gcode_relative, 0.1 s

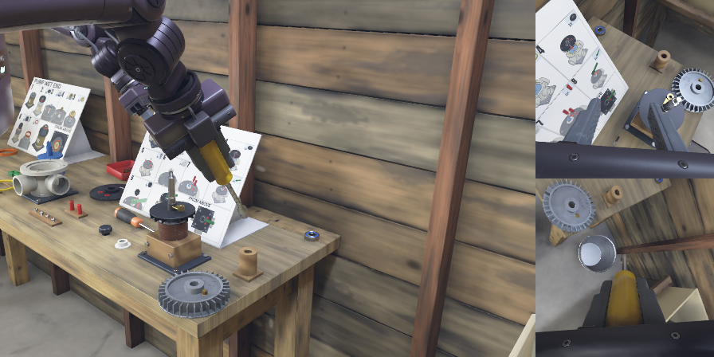R 431 -236 1145, 47 29 -84, 86 8 50, 26. L 436 233 1087, 54 -34 -77, -53 -85 0, 53. Base. Camera 248 -917 1373, 34 88 -33, 94 -35 3

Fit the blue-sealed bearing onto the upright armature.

T1 G91 G1 X0.0 Y0.0 Z0.0 A0.0 B0.0 C0.0 S0.0
M100 (base) 11.7 -27.9 -0.6
